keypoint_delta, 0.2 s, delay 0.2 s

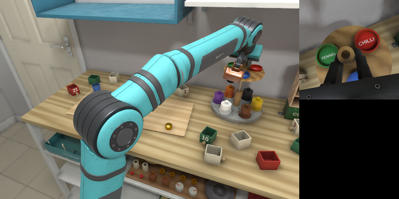R 383 398 818, 35 77 53, 84 0 -55, 23. Camera 641, -3 57 82, 100 6 0

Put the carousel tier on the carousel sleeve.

R500511500519499487480499512
